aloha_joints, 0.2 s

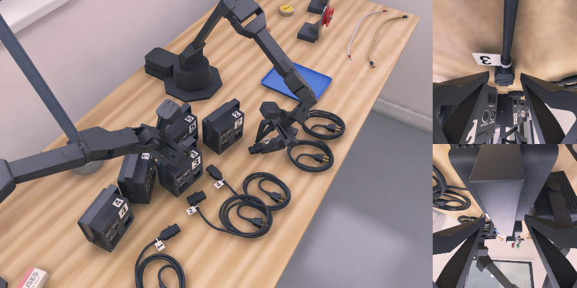R joints 67 29 75 11 35 -23, 282 113 136, 15 65 -74, -99 15 -7, 55. L joints 5 31 96 34 81 -139, 418 326 20, -41 -53 -74, 78 -63 1, 44. Camera 700 -362 928, -34 53 -78, 84 54 0
[0.084, 0.541, 1.683, 0.601, 1.410, -2.428, 0.67, 1.171, 0.510, 1.308, 0.197, 0.608, -0.394, 0.84]

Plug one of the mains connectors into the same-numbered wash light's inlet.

[0.085, 0.545, 1.687, 0.602, 1.403, -2.431, 0.67, 1.171, 0.518, 1.301, 0.197, 0.607, -0.394, 0.84]
